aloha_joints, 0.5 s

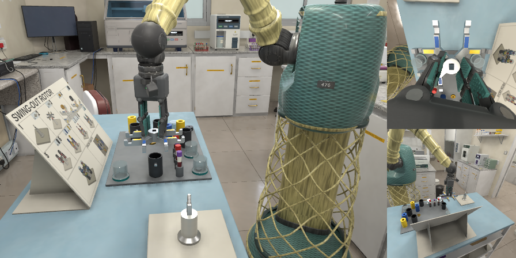R joints 143 17 -4 96 -16 -47 -20, 764 -408 185, -2 0 -100, 29 -96 0, 34. Torso joints 680. Camera 1387 5 475, -84 -40 -37, -43 90 1
[2.499, 0.302, -0.069, 1.674, -0.279, -0.825, -0.344, 0.30, 0.680]

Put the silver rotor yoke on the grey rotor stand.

[2.370, 0.188, 0.041, 1.478, -0.202, -0.909, -0.266, 0.00, 0.680]
